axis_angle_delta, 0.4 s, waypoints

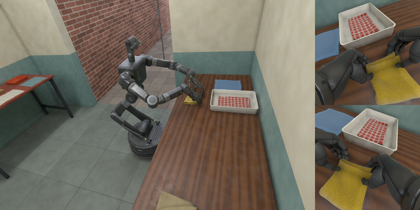R 637 -49 36, -12 39 -91, 99 1 -13, 31, tips 15 24 124, 21 70 125, 4 70 125, -13 71 121, -28 73 109. L 638 49 37, -12 -40 -91, -99 -1 13, 31, tips 15 -24 124, 21 -70 125, 4 -70 125, -12 -71 122, -27 -73 110. Base. Camera 829 -1388 986, -33 74 -58, 94 31 -13

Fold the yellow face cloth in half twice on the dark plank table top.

right position: 0.4 0.1 1.2; rotation: 0.06 -0.98 0.18 0.1; gripper: 4.2; thumb: 0.0 -0.5 0.0; index: 0.0 0.5 0.0; middle: 0.0 0.5 0.0; ring: 0.0 0.5 0.0; little: 0.0 0.5 0.0
left position: 0.4 -0.1 1.2; rotation: -0.51 -0.67 -0.54 1.0; gripper: 4.0; thumb: 0.0 0.4 0.0; index: 0.0 -0.5 0.0; middle: 0.0 -0.5 0.0; ring: 0.0 -0.5 0.0; little: 0.0 -0.5 0.0
base: 0.1 0.0 0.0
